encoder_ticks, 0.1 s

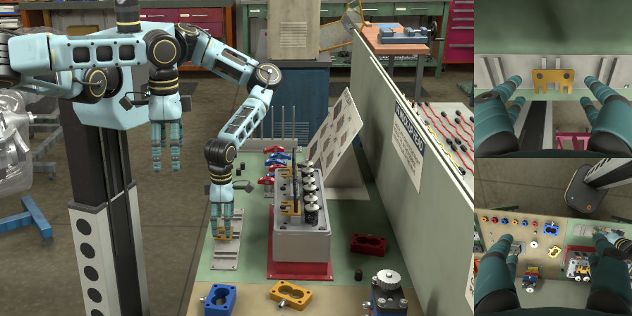R joints 1 111 16 133 -63 87 109, 330 -291 399, 0 0 -100, -44 90 0, 112, tips 19 -66 131, 19 66 131, -19 66 131, -19 -66 131. L joints 66 19 -114 107 -124 69 29, 293 22 52, 0 0 -100, 34 -94 0, 90, tips 19 53 131, 19 -53 131, -19 -53 131, -19 53 131. Torso joints 847. Base. Camera 896 -1171 831, -39 83 -40, 91 41 -2
2055,3313,2232,3563,1328,3039,3290,112,19,-66,131,19,66,131,-19,66,131,-19,-66,131,2800,2268,753,3265,643,2831,2374,90,19,53,131,19,-53,131,-19,-53,131,-19,53,131,847,0,0,2048

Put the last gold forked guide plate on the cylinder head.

2055,3313,2233,3562,1328,3039,3290,112,19,-66,131,19,66,131,-19,66,131,-19,-66,131,2782,2257,746,3229,638,2817,2367,90,19,53,131,19,-53,131,-19,-53,131,-19,53,131,847,0,0,2048
